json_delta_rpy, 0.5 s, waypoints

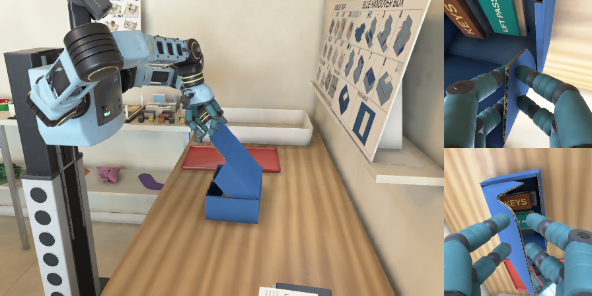R 443 -88 279, 26 4 -96, -94 23 -25, 15, tips 18 -16 131, 19 16 131, -19 15 131, -19 -16 131. L 501 111 142, 66 -35 -66, 21 94 -28, 0, tips 19 4 131, 19 -11 132, -19 -9 131, -19 6 130. Base. Camera 599 -1072 592, -11 93 -35, 99 12 1

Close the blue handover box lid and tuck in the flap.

{"right": {"position": {"x": 8.5, "y": 83.6, "z": 8.8}, "rotation": {"roll": -3.6, "pitch": 7.5, "yaw": 11.6}, "thumb": {"thumb_x": 0.0, "thumb_y": -0.5, "thumb_z": 0.0}, "index": {"index_x": 0.0, "index_y": 0.7, "index_z": 0.1}, "middle": {"middle_x": 0.0, "middle_y": -0.4, "middle_z": -0.4}, "ring": {"ring_x": 0.0, "ring_y": -0.4, "ring_z": 0.4}}, "left": {"position": {"x": 0.7, "y": 1.3, "z": -0.7}, "rotation": {"roll": -0.2, "pitch": -0.1, "yaw": 0.0}, "thumb": {"thumb_x": 0.0, "thumb_y": -7.8, "thumb_z": -3.2}, "index": {"index_x": 0.0, "index_y": 17.0, "index_z": -8.5}, "middle": {"middle_x": 0.0, "middle_y": 14.9, "middle_z": -8.0}, "ring": {"ring_x": 0.0, "ring_y": -7.5, "ring_z": -3.5}}}
